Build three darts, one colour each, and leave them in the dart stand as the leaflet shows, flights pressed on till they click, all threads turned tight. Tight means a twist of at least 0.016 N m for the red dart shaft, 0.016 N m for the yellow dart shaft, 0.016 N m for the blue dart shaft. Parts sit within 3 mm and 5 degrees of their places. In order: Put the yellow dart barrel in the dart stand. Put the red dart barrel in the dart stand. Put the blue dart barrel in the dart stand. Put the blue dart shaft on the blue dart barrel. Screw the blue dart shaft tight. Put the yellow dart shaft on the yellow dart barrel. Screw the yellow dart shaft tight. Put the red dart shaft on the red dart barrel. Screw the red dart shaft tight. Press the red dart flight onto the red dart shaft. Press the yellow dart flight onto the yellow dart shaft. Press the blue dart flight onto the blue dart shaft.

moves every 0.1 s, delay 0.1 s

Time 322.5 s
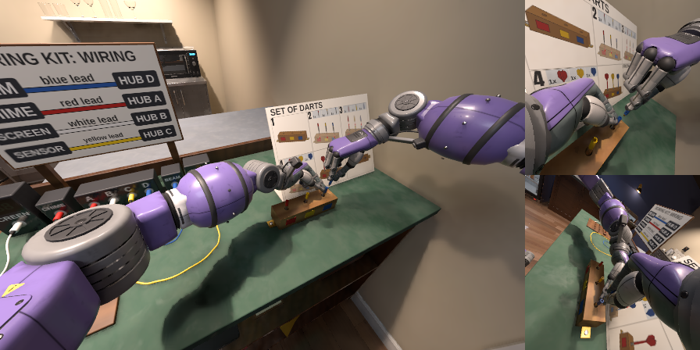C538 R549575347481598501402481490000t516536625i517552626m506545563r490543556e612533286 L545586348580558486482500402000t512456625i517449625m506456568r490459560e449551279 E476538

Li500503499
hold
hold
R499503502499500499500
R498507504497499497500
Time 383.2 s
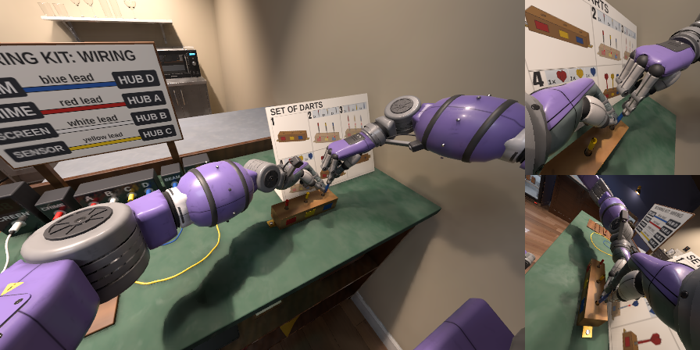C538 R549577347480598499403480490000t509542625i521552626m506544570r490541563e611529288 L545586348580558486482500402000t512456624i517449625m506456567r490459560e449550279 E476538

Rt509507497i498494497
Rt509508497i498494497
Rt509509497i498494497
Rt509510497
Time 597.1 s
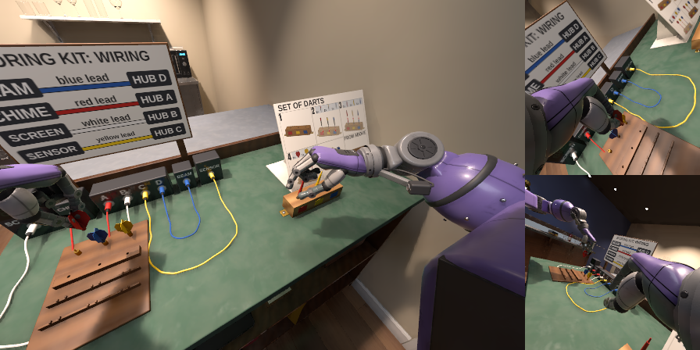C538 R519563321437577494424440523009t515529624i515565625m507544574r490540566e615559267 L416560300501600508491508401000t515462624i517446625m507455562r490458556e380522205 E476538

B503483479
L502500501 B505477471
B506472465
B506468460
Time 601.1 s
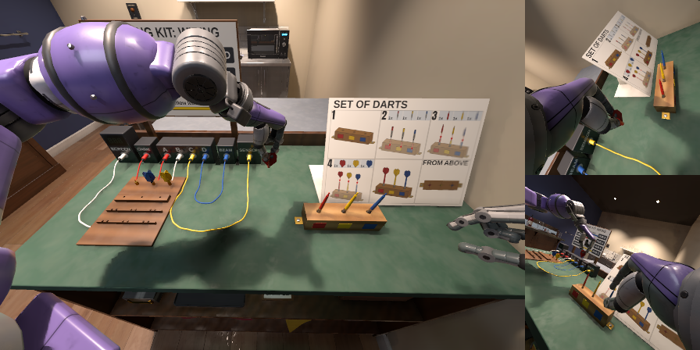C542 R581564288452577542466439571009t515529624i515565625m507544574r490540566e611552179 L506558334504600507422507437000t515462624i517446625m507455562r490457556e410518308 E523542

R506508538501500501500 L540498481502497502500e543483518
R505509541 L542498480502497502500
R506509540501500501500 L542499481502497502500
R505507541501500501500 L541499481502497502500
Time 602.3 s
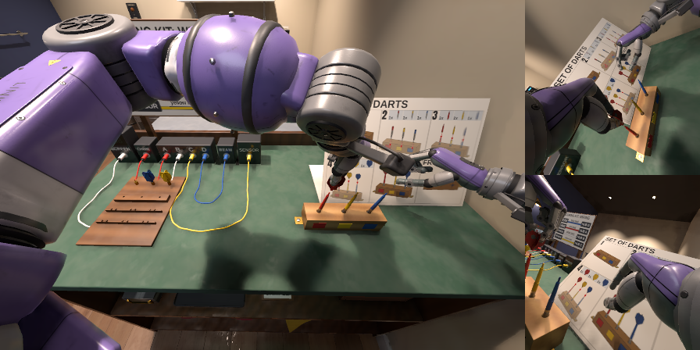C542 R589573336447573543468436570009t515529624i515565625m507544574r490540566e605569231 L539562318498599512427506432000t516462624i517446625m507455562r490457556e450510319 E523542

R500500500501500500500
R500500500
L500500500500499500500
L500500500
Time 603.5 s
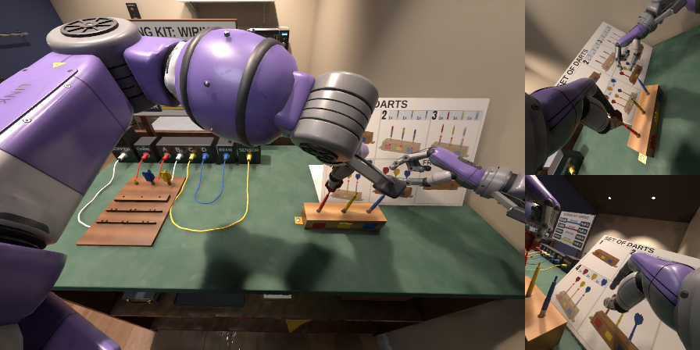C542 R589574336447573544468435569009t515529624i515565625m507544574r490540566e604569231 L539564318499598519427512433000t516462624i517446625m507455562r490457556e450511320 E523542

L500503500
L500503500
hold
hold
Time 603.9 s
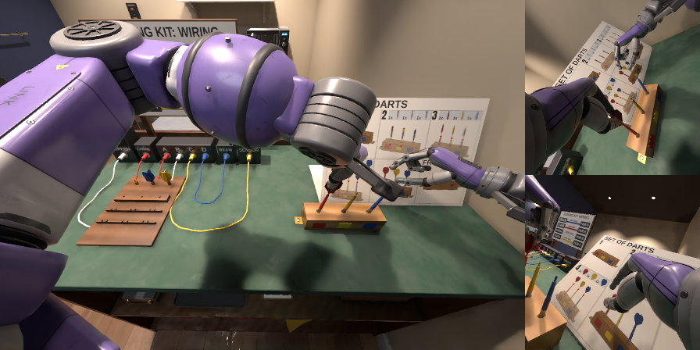C542 R589574336447573544468435569009t515529624i515565625m507544574r490540566e604569231 L539565318499598519427513433000t516462624i517446625m507455562r490457556e450512320 E523542

L499504501
L499506501
L499507500
L499507500
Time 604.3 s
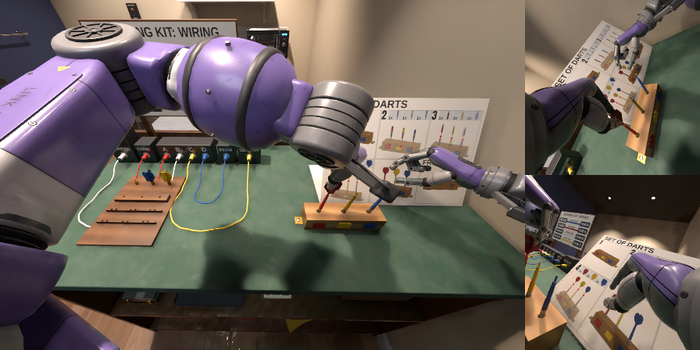C542 R589574336447573544468435569009t515529624i515565625m507544574r490540566e604569231 L539565318499598519427513433000t516462624i516446625m507455562r490457556e450513320 E523542

L499508501500499501500
L499509501
L499509501
hold
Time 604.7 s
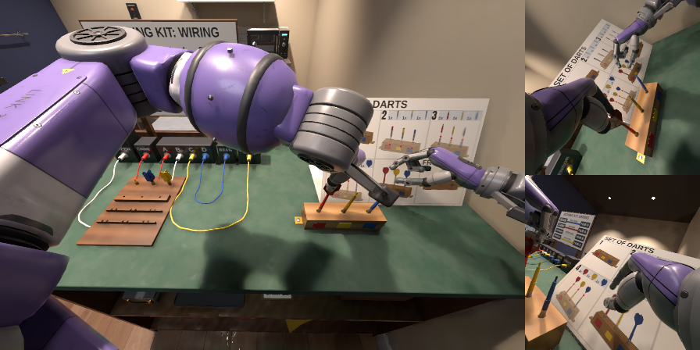C542 R589574336447573544468435569009t515529624i515565625m507544574r490540566e604569231 L539567318499598520428513432000t515461624i516445625m507455562r490457556e451513320 E523542

hold
L497503502498500498500
L494501504497500496500
L492499505496500495500
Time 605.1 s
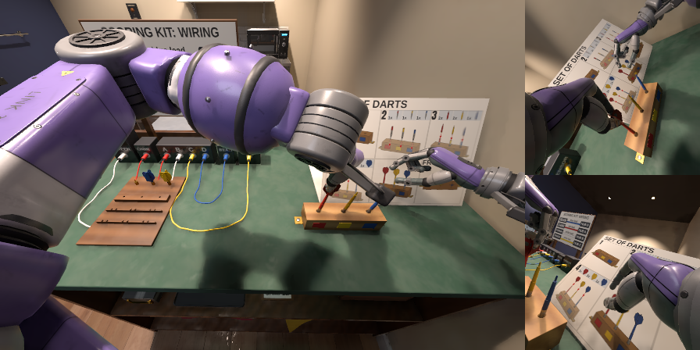C542 R589574336447573544468435569009t515529624i515565625m507544574r490540566e604569231 L538567319501598518428513432000t516461624i516445625m507455562r490457556e450514320 E523542

L493499505496500495500
L496500504497500496500
L499501501
hold
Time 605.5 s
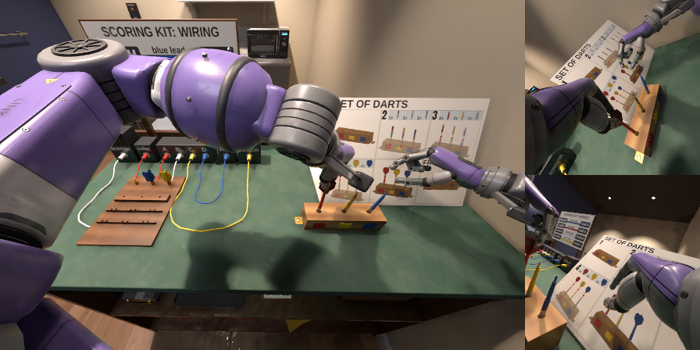C542 R589574336447573544468435569009t515529624i515565625m507544574r490540566e604569231 L536567320507599514429514431000t516462624i517445625m507455562r490457556e443516320 E523542

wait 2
L501501501
L501501501499500501500
Lt502482493
hold
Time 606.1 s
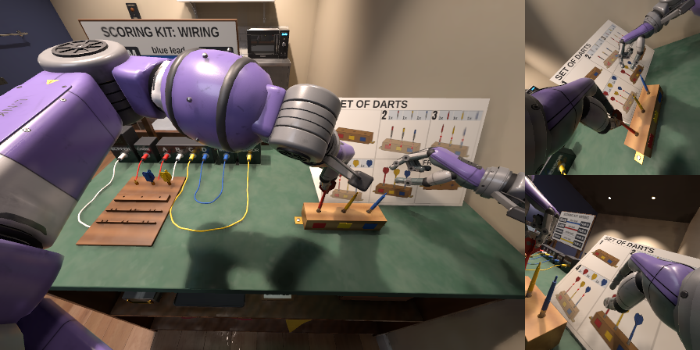C542 R589574336447573544468435569009t515529624i515565625m507544574r490540566e604569231 L536567320506599513429514431000t516462624i516445625m507455562r490457556e443516320 E523542

hold
Lt501491497i501509497
Lt501500500i500501500
Lt500501500i500499500
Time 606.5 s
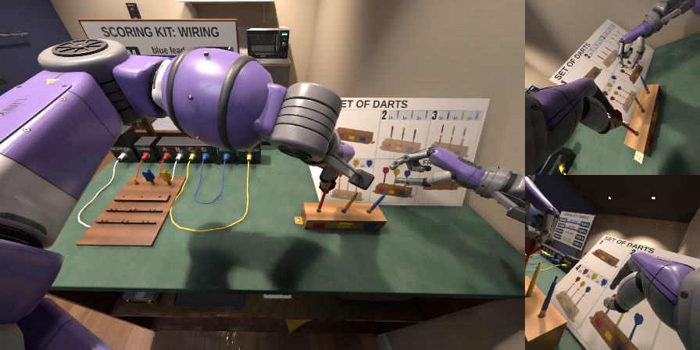C542 R589574336447573544468435569009t515529624i515565625m507544574r490540566e604569231 L536567320506599513428513431000t515462624i516445625m507455562r490457556e443516320 E523542

Lt500502500i500499500
Li500498500
Lt501503500i500497500
Lt500509500i499490499m500501504r500502504
Lt500512500i499488499r500503506
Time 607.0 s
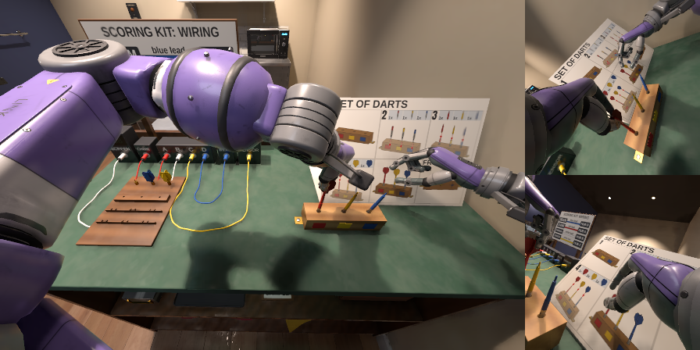C542 R589574336447573544468435569009t515529624i515565625m507544574r490540566e604569231 L536567320506599513428513431002t515466624i516442625m507455562r490457556e443516320 E523542

Lt500508500i499492500m500501508r500503507
Lm500500505r500501506
Lm500500503
Lm500500502
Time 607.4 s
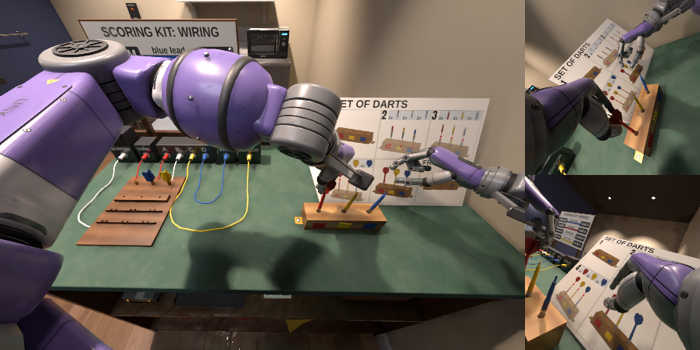C542 R589574336447573544468435569009t515529624i515565625m507544574r490540566e604569231 L536567320506599513428513431016t515475624i515431625m507456570r490460564e443516320 E523542

L500499500m500500502r500500501
Lm500500502
L500498500m500500502e500495500
L500496500m499500502
L500490500
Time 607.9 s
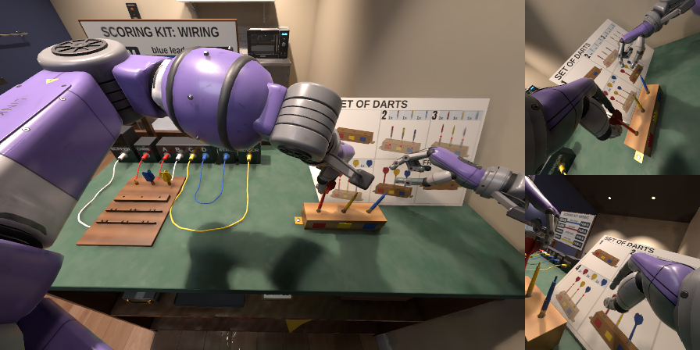C542 R589574336447573544468435569009t515529624i515565625m507544574r490540566e604569231 L536567320506599513429513431016t515475624i515432625m507457572r490460566e443516320 E523542

L500484500m500500501
L495482502m500500501
L485487505
L472496508
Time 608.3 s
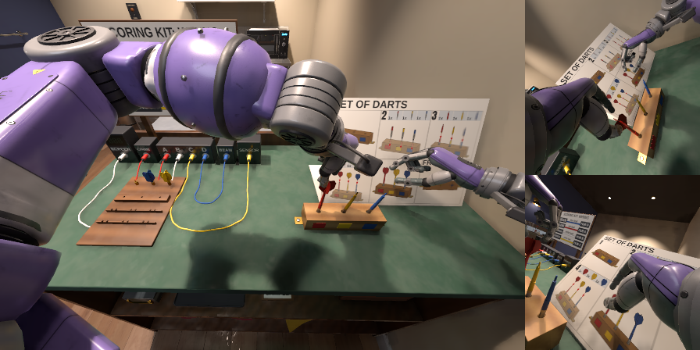C542 R589574336447573544468435569009t515529624i515565625m507544574r490540566e604569231 L535561320506599513428513431016t515475624i515432625m506457574r490460566e442513319 E523542

L463503511e457506491
L458508513499501500500e453507486
L458509513
L457509513499500500500
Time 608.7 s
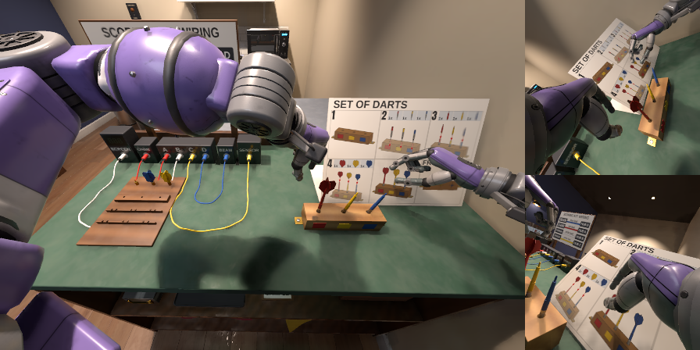C542 R589574336447573544468435569009t515529624i515565625m507544574r490540566e604569231 L522561325506599513428513432016t515475624i515432625m506457574r490460566e426514315 E523542

L458508513
L458509513499500501500
L457509513498500501500
L457509514
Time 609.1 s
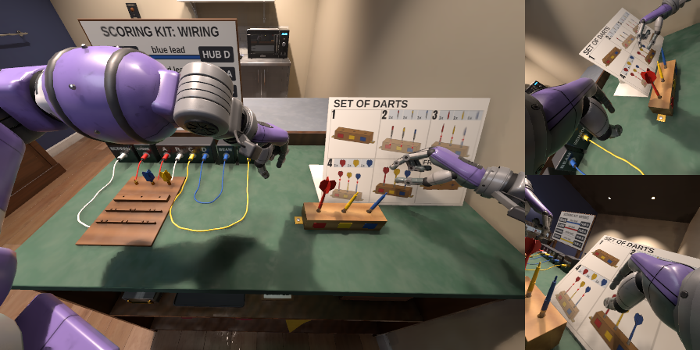C542 R589573336447573544468435569009t515529624i515565625m507544574r490540566e604569231 L504564330506599512428513432016t515475624i515432625m506457574r490460566e407520306 E523542

L458509513
L458509513499500500500
L458508513
L458508514
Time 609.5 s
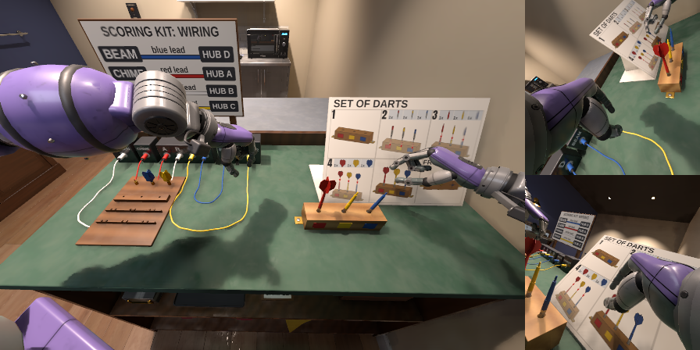C542 R589573336447573544468435569009t515529624i515565625m507544574r490540566e604569231 L485568336506599510428511432016t515475624i515432625m506457574r490460566e392526293 E523542

L458508513499500500500
L458509513
L457509513499500501500
L457509513499500501500
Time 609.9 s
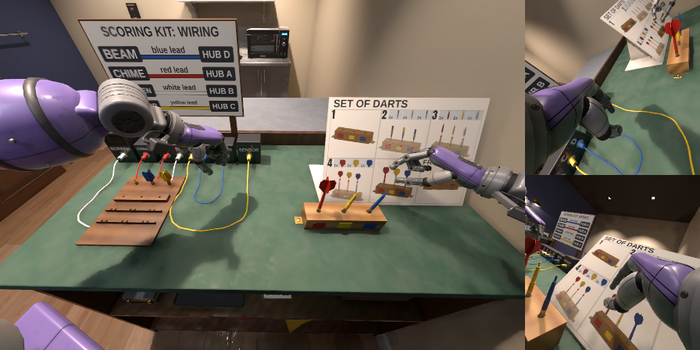C542 R589573336447573544468435569009t515529624i515565625m507544574r490540566e604569231 L467572341507599509428511432016t515475624i515432625m506457574r490460566e384529280 E523542

L458508514
L458508514499500500500
Re499500500 L458509513e495506486
L458509513
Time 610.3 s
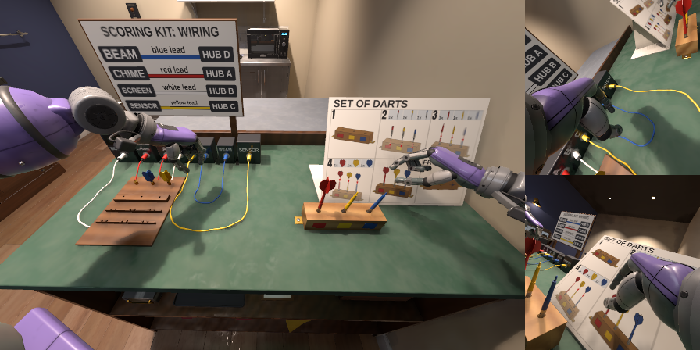C542 R589573336447573544468435569009t515529624i515565625m507544574r490540566e604569231 L449575347506600507428510431016t515475624i515432625m506457574r490460566e380531272 E523542

L458508513499500500500
L457509513
L458508513
L467507510
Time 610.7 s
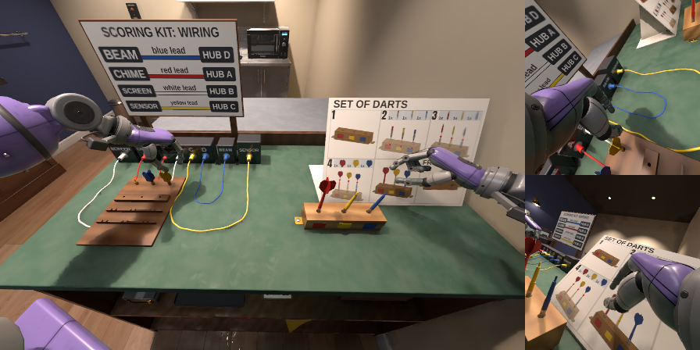C542 R589574336447573544468435569009t515529624i515565625m507544574r490540566e604569231 L431579353507600506428509431016t515475624i515432625m506457574r490460566e379533268 E523542

L484504505
hold
hold
L500509499499499501500
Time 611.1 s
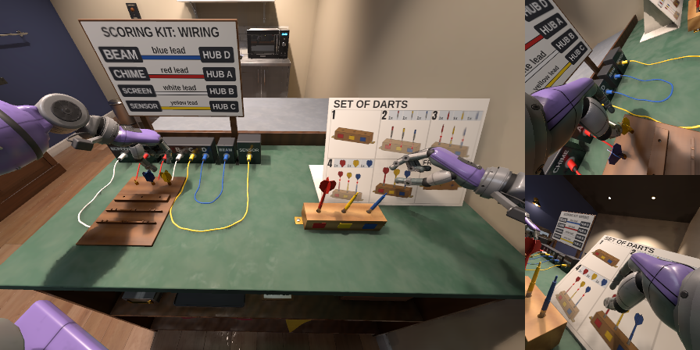C542 R589574336447573544468435569009t515529624i515565625m507544574r490540566e604569231 L423581355507600506428509431016t515475624i515432625m506457574r490460566e378533268 E523542

L500519498
L500522498500500501500
L500518499
L500510500
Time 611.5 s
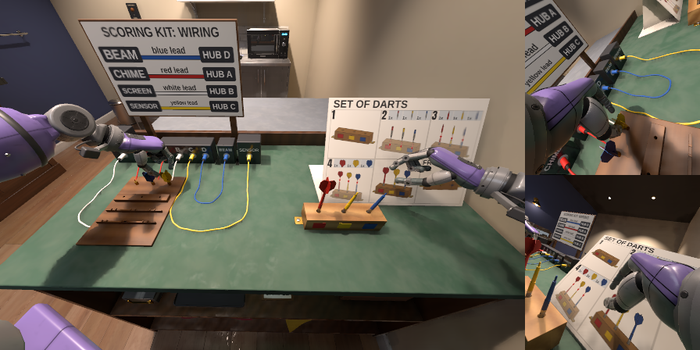C542 R589574336447573544468435569009t515529624i515565625m507544574r490540566e604569231 L423587355505600505428507431016t515475624i515432625m506457574r490460566e379532268 E523542

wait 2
L500500500
Lt500499500i500501500
Lt500496500i500504500
hold
Li500504500
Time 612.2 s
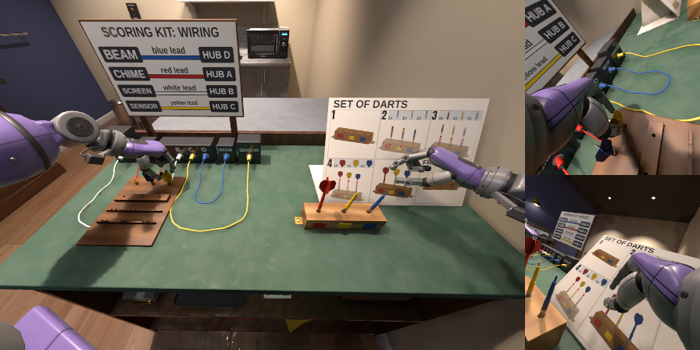C542 R589574336447573544468435569009t515529624i515565625m507544574r490540566e604569231 L423590355505600505428507431013t515473624i515433625m506457574r490460566e379532268 E523542

Lt500497500i500504500
Li500504500
Lt499497500i500504500
Lt499497500i500504500
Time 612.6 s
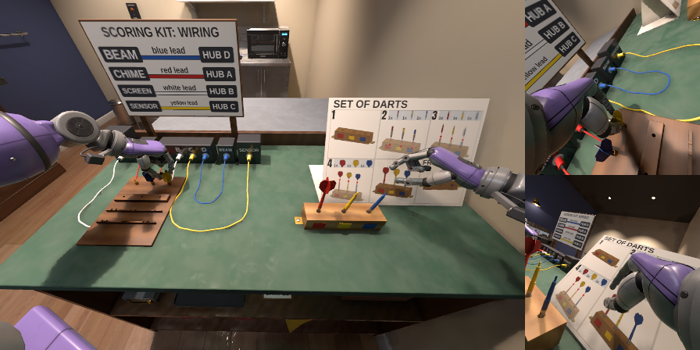C542 R589574336447573544468435569009t515529624i515565625m507544574r490540566e604569231 L423590355505600505428507431007t515470624i516438625m506457574r490460566e379532268 E523542

Lt500497500i501504500
Lt500497500i500505500
Lt500497500i500505500
Lt500497500i500505500
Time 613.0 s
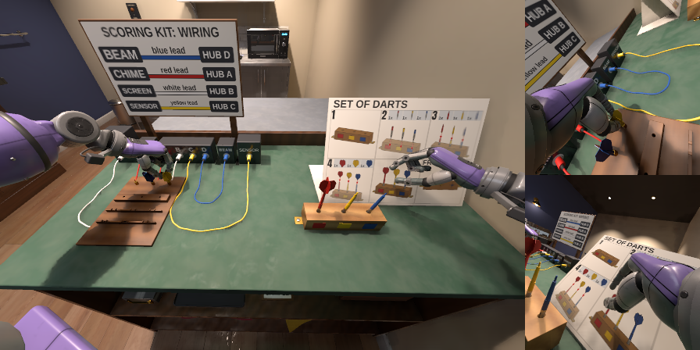C542 R589574336447573544468435569009t515529624i515565625m507544574r490540566e604569231 L423590355505600505428507431001t515466624i516443626m506457574r490460566e379532268 E523542

Lt500497501i501505500
Lt501495498i501507497m500500499
Lt502487495i503513494m500500497r500500497
Lt502480492i503518491
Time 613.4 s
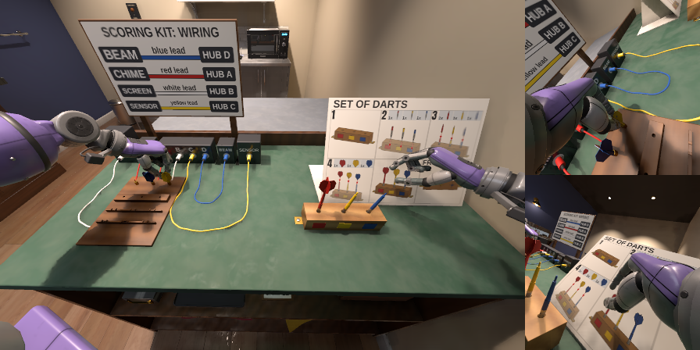C542 R589574336447573544468435569009t515529624i515565625m507544574r490540566e604569231 L423590355505600505428507431000t515465624i516447626m506457574r490460566e379532268 E523542

Lt502481493m500500497r500500497
Lm500500497r500500497
Lt505488496i496514494m500500497
Lt506488496i495514493m500500497r500500497
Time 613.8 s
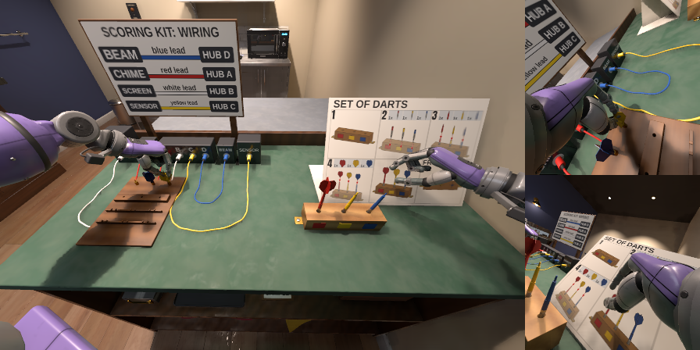C542 R589574336447573544468435569009t515529624i515565625m507544574r490540566e604569231 L423590355505600506428507431000t513460623i525449625m506457569r490460561e379532268 E523542

Lt507487496i495515493m500500497r500499497
Lt505490497r500500498
Lt501496499i498505498m500500501r500500501
Lt501499499i506501500m500500502
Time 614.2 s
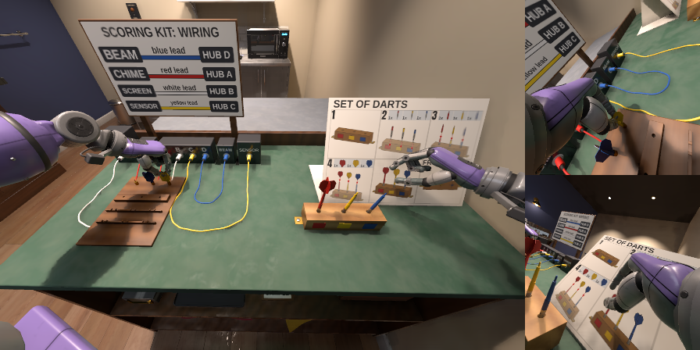C542 R589574336447573544468435569009t515529624i515565625m507544574r490540566e604569231 L423590355505600505428507431000t511463624i518448625m506457566r490459558e379532268 E523542

Lt501499499i506499500r500500502
Lt501501500i503498500
Lt501502500i501498500
Lt502507500i499491500m500500502r500500502
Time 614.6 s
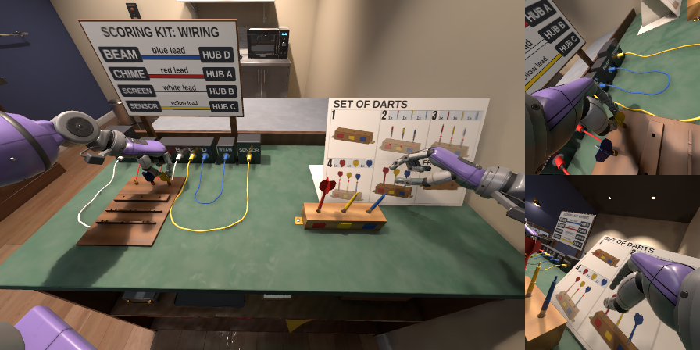C542 R589574336447573544468435569009t515529624i515565625m507544574r490540566e604569231 L423590355505600505428507431000t512463623i525447625m506457568r490460560e379532268 E523542

Lt502514501i495485500m500500504r500500504
Lt502511501i493487500m500500504r500500504
Lt501505501m500500503r500500503
Li495498500m500500502r500500502
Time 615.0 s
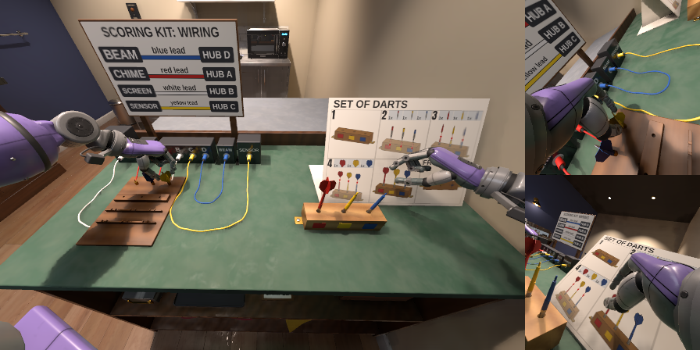C542 R589574336447573544468435569009t515529624i515565625m507544574r490540566e604569231 L423590355505600505428507431016t515476624i520432625m506457572r490460564e379532268 E523542

Lt500499500
Li498500500m500500501
hold
hold
L500500500500506500500i499501500
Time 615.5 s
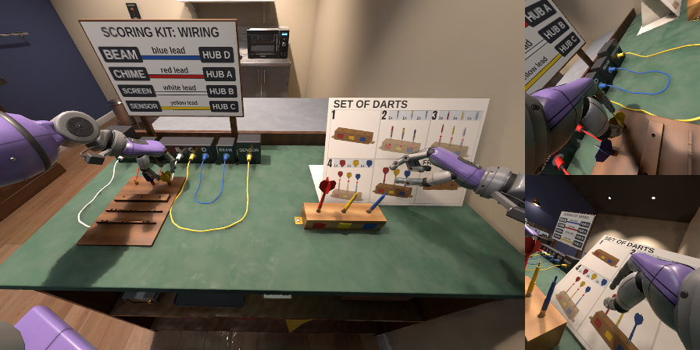C542 R589574336447573544468435569009t515529624i515565625m507544574r490540566e604569231 L423590355505600505428507431016t515475624i516431625m506457574r490460566e379532268 E523542

L501500499500512500500
L501500499500515500500
L501500499500515499500
L501500500500515499500
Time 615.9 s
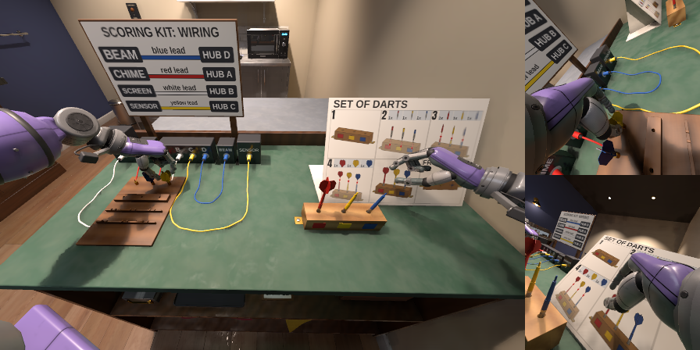C542 R589574336447573544468435569009t515529624i515565625m507544574r490540566e604569231 L423590355506600505418508444016t515475624i515432625m506457574r490460566e379532271 E523542

L501500500500515500500
L500500500500515500500
L500500500500513500500
L500500500500508500500
